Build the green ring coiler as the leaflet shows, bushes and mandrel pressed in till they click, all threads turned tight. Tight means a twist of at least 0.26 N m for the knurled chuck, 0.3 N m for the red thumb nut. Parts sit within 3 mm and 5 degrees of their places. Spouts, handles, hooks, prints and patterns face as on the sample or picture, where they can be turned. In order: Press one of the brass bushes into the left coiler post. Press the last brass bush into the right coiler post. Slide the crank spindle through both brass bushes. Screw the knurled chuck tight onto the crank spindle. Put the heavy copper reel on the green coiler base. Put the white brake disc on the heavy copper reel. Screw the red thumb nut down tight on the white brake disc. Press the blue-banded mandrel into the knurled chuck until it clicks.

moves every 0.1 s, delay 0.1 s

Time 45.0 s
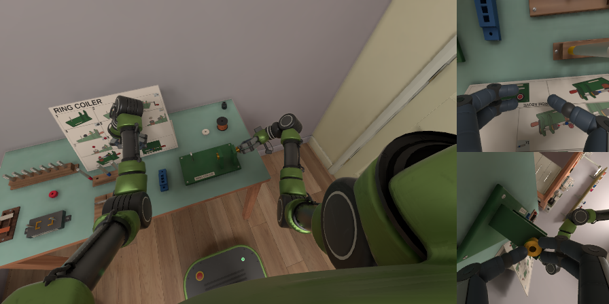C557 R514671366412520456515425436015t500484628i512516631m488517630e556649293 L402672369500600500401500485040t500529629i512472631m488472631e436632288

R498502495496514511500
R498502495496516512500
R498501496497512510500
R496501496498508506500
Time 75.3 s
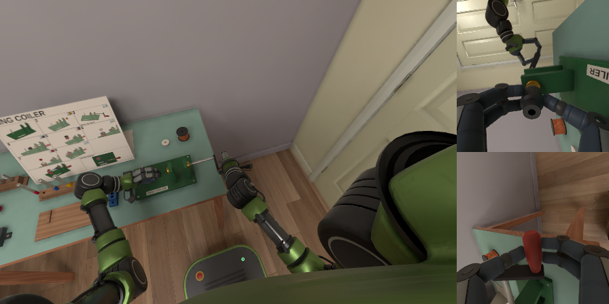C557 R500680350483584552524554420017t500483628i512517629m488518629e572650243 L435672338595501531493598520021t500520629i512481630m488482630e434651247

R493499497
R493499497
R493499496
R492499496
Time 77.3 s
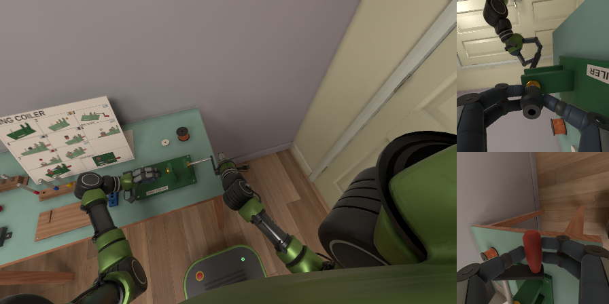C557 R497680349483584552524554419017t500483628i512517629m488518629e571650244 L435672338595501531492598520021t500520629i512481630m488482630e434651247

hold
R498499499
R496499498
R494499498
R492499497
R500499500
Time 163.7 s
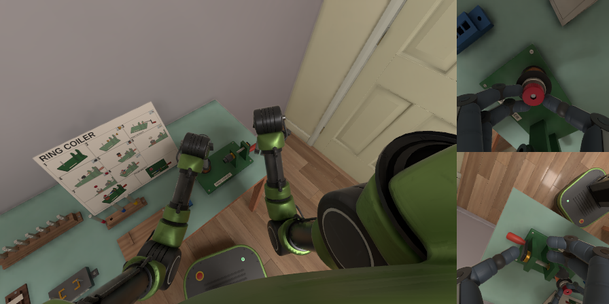C557 R536657362500600500472500404038t500473629i512527631m488527631e548653278 L478679355500600499500501600024t500523628i512476630m488488630e456649258

L496498499501477500500t500507501i500497500m500479500
L497499499501470500500t500502501m500487500
L498499499500466500500m500496500
L498499499500463500500m500502500
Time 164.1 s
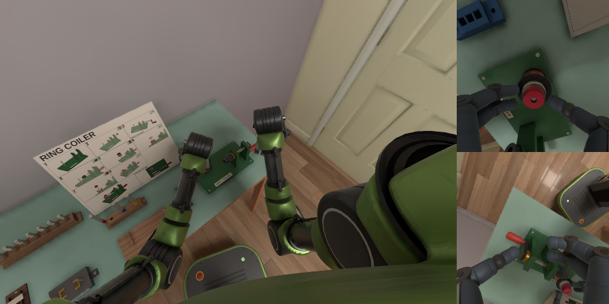C557 R537657362500600500472500404038t500473629i512527631m488527631e548653278 L477678355500600500468500595040t500529629i512473630m488471630e457648259

L497498499500463500500
L497499499501464500500
L497498499501467500500
L497499499500474500500m500500501
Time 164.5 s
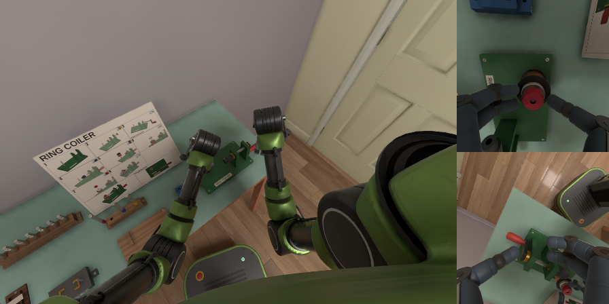C557 R537657362500600500472500404038t500473629i512527631m488527631e548653278 L477678355501600500438500578038t500529629i512473630m488473630e460647262

L498498499500481500500
L499499499500488500500
hold
hold
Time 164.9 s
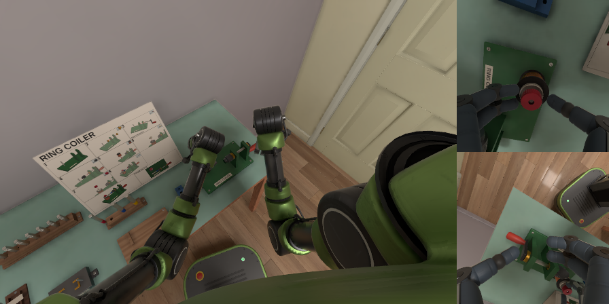C557 R537657362500600500472500404038t500473629i512527631m488527631e548653278 L476678355501600501425500566039t500529629i512473630m488472631e461646264

hold
hold
Lt500496500i500504500m500504500
Lt500495500i500505500m500505500
Lt500495500m500505500
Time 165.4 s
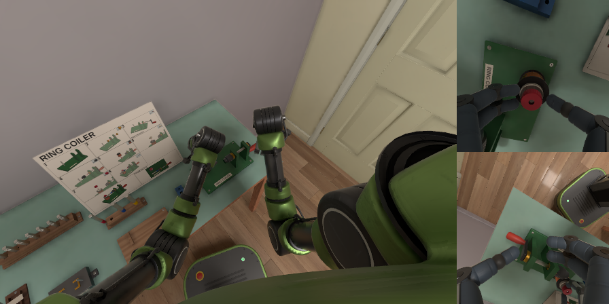C557 R537657362500600500472500404038t500473629i512527631m488527631e548653278 L476678355501600501425500566033t500526629i512476630m488475631e461646265

Lt500495500i500505500m500505500
Lt500495500i500505500m500505500
Lt500495500i500505500m500505500
Lt500501500i500505500m500500499
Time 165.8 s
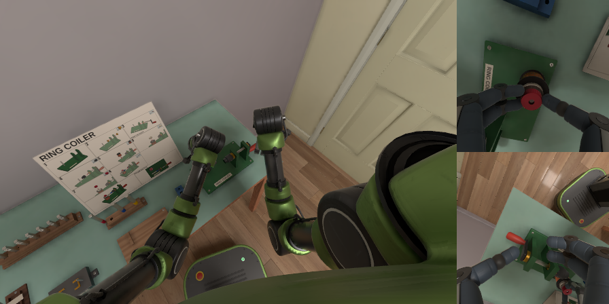C557 R537657362500600500472500404038t500473629i512527631m488527631e548653278 L476678355501600501425500566023t500521630i512482630m488479631e461646265

L499499499500502500500t500501500i500505500
L499499499500508500500t500496498i500502499m500504498
L499499500500516500500t500487493i500506496m500510496
L499500500500522500500t500483490i500510494m500513495
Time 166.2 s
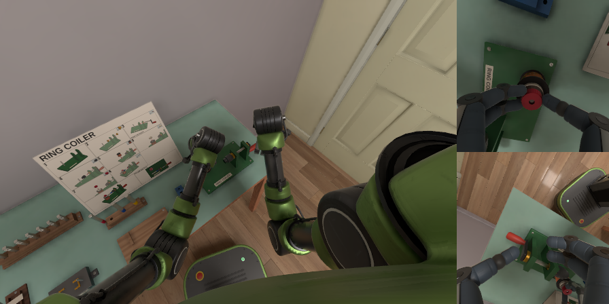C557 R536657362500600500472500404038t500473629i512527631m488527631e548653278 L476678355501600500429500571021t500520629i512482631m488480630e460646264

L499499500500525500500t500485491
L499499499500527500500t500485491i500513493m500514494
L499499499501526500500t500483489i500515492m500516493
L499499499501522500500t500481488i500516491m500517492
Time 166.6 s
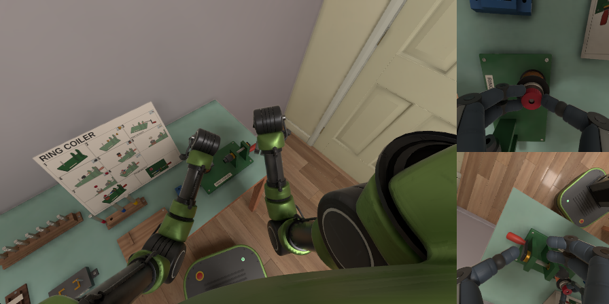C557 R536657362500600500472500404038t500473629i512527631m488527631e548653278 L476678355501600499451501587020t500519628i512482631m488480630e459647261

L499499499501517501500
L498499499501513501500
L498499499501512501500
L498499499501511500500
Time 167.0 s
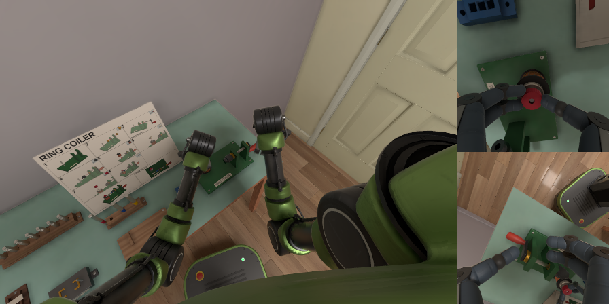C557 R536657362500600500472500404038t500473629i512527631m488527631e548653278 L476678355501600500465501594020t500519628i512482631m488480630e457648260

L499499499500498500500
hold
hold
L500499499
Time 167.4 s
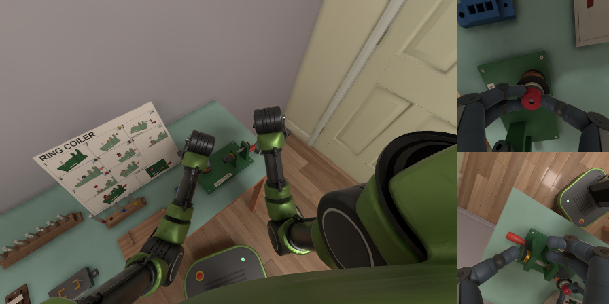C557 R537657362500600500472500404038t500473629i512527631m488527631e548653278 L476678355501600499463502593020t500519628i512482631m488480630e458648261

hold
Lt500488494i500510495m500511496
Lt500498499i500502499m500502499
Lt500501500i500499500m500499500
Lt500502500i500497500m500497500
Lt500503500i500496500m500496500
Lt500506500i500492500m500494500
